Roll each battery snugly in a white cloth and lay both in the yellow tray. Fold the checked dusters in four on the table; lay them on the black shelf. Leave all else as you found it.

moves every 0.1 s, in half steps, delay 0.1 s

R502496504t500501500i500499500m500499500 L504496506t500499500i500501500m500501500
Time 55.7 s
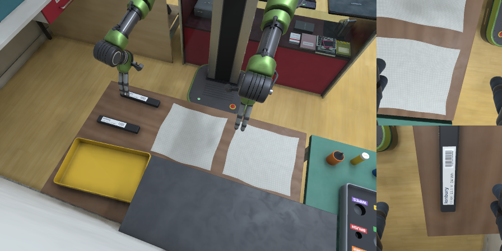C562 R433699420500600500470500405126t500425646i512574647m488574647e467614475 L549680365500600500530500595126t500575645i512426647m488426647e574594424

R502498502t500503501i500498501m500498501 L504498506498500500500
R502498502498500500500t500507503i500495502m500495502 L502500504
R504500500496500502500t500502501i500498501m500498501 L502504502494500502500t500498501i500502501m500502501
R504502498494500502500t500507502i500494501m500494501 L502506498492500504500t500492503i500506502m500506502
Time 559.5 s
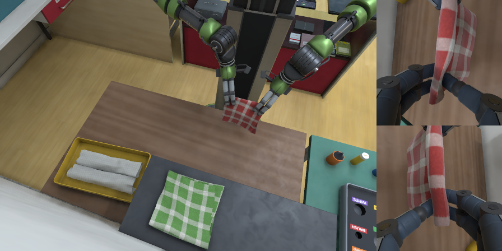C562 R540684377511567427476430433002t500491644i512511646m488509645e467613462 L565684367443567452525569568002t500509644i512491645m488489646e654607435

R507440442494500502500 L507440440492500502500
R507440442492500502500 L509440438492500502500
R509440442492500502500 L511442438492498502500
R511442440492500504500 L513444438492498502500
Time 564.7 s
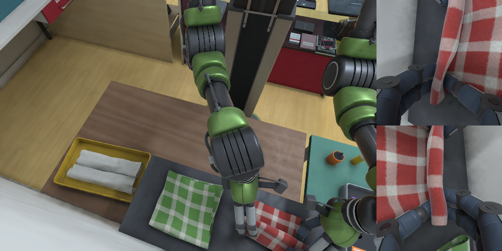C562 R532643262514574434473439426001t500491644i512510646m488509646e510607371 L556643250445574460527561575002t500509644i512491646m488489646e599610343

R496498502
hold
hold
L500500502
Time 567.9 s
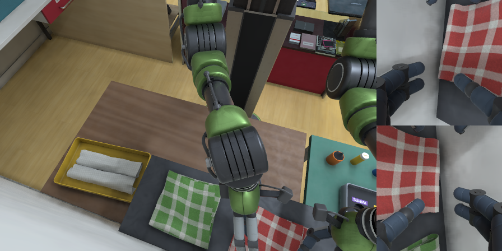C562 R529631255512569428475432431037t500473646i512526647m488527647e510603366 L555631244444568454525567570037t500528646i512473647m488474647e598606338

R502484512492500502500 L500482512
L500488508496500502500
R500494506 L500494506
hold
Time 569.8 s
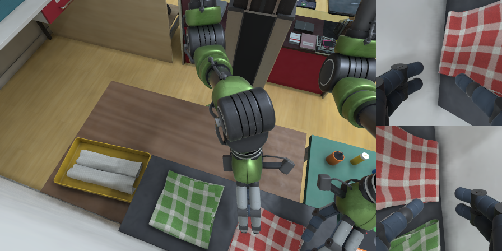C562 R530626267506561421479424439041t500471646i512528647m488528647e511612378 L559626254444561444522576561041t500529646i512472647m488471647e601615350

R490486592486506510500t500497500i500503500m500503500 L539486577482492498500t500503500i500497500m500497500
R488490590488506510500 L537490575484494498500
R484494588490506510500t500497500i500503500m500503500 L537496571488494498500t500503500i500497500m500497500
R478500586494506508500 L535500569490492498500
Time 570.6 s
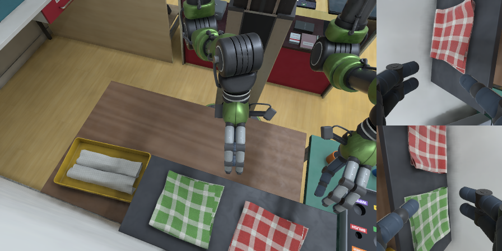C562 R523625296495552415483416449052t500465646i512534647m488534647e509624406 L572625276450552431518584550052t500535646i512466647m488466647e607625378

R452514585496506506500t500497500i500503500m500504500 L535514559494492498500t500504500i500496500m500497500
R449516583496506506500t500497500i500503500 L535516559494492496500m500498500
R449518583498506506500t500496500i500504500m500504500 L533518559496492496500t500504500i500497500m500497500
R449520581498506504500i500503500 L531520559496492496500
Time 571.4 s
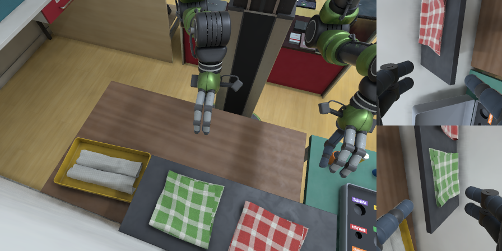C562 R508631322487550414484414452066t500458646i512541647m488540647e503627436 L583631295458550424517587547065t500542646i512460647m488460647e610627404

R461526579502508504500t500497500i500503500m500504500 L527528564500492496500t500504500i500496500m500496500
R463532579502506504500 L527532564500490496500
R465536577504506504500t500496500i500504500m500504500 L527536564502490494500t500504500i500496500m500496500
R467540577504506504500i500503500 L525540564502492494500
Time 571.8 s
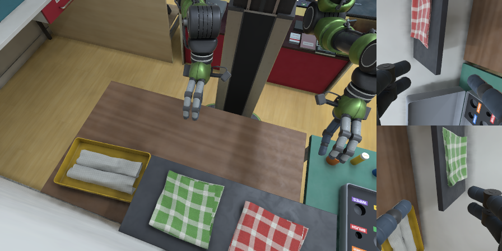C562 R501635335482551416484414452072t500455646i512544647m488544647e502625451 L588636305463550422516586548072t500545646i512456647m488456647e611625418

R467542577506508504500t500496500i500504500m500504500 L525542564502492494500t500504500i500496500m500496500
R467546577506508502500 L525546564504492494500
R469548575506508502500t500497500i500503500m500503500 L523548562504490494500t500503500i500497500m500497500
R471548569506506502500 L521548558504492494500
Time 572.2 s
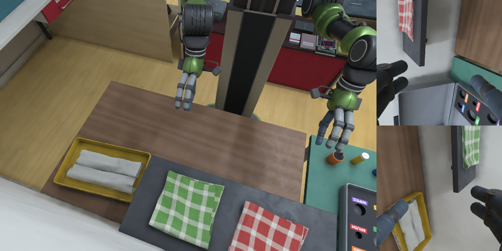C562 R496643347478553418484415450080t500451646i512548647m488548647e503620466 L592643315469553421517585550080t500549646i512452647m488452647e612620432

R475544560506506502500t500498500i500503500m500502500 L519544552504492494500t500502500i500498500m500498500
R481536548506504502500i500502500 L515536542504494496500
R487528536 L511528532504496496500
R492518520504502500500 L506516518
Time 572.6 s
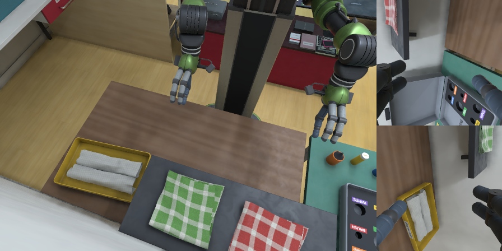C562 R492649357475555420483417448084t500449646i512550647m488550647e505614477 L595650324474555421517583552084t500551646i512450647m488450647e613615443

R496508508
hold
hold
hold
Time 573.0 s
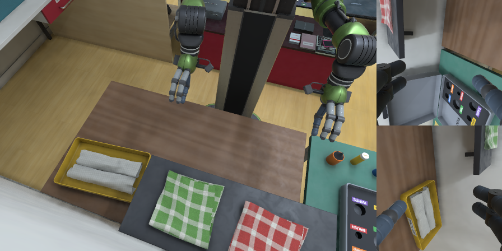C562 R491651359475556421482417447084t500449646i512550647m488550647e506613479 L595651325475556421518583553084t500551646i512450647m488450647e613614445

L500500500
hold
R500500498 L502502498
R502500496 L502502496
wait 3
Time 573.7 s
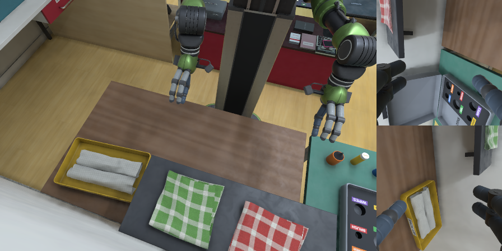C562 R491651358475556421482417447084t500449646i512550647m488550647e506613479 L596651325475556421518583553084t500551646i512450647m488450647e613614445

R500500500
hold
hold
hold
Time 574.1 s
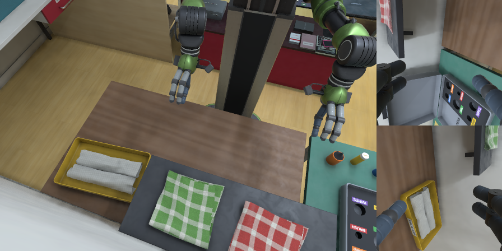C562 R491651358475556421482417447084t500449646i512550647m488550647e506613478 L596651325475556421518583553084t500551646i512450647m488450647e613614445

hold
hold
hold
hold
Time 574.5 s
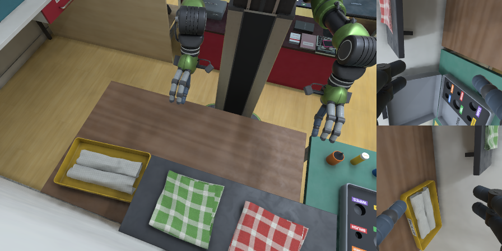C562 R491651358475556421482417447084t500449646i512550647m488550647e506613478 L596651325475556421518583553084t500551646i512450647m488450647e613614445

done
